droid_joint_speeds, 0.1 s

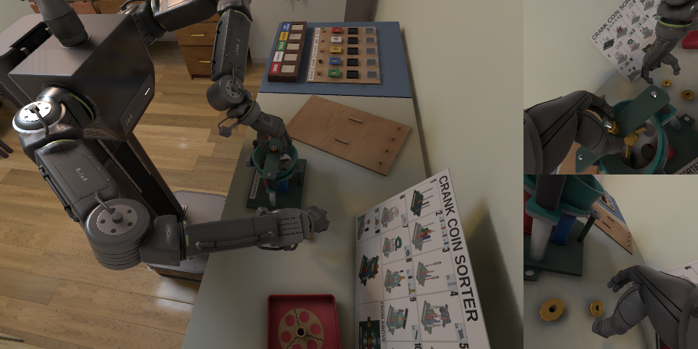R joints 82 42 -104 68 119 -39 -45, 620 -212 866, 0 1 -100, 58 82 1, 57, tips 12 4 104, 19 74 105, 5 74 105, -9 33 55, -18 33 50. L joints 108 8 -114 103 61 -71 104, 512 -51 981, 5 1 -100, -100 1 -5, 31, tips 12 -16 104, 20 -59 105, 5 -60 106, -8 -36 47, -18 -35 43. Torso joints 721. Base. Camera 629 -543 1556, -19 57 -80, 98 19 -10

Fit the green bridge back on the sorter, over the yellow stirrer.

[0.00, 0.00, 0.00, 0.00, 0.00, 0.00, 0.00, 0.29, 0.000, 0.000, 0.000, 0.000, 0.000, 0.000, 0.000, 0.000, 0.000, 0.000, 0.000, 0.000, 0.000, 0.000, 0.000, 0.00, 0.00, 0.00, 0.01, 0.00, -0.01, 0.01, 0.80, 0.000, 0.021, 0.002, 0.000, -0.011, 0.001, -0.001, -0.011, 0.010, 0.000, 0.000, 0.000, 0.000, 0.000, 0.000, 0.000, 0.000, 0.000, 0.00]
